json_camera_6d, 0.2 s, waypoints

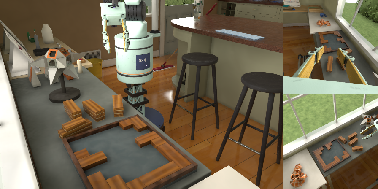R -113 -221 1076, 14 89 -44, -99 9 -13, 64. Base. Camera 581, -2 -90 -44
{"arm": {"position": [-0.113, -0.221, 1.076], "rotation": [0.081, -0.454, -0.887, -0.987, 0.087, -0.135], "gripper": 0.064}, "base": [0.000, 0.000, 0.000]}

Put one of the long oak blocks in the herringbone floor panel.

{"arm": {"position": [-0.112, -0.202, 1.085], "rotation": [0.081, -0.455, -0.887, -0.987, 0.087, -0.134], "gripper": 0.064}, "base": [0.000, 0.000, 0.000]}
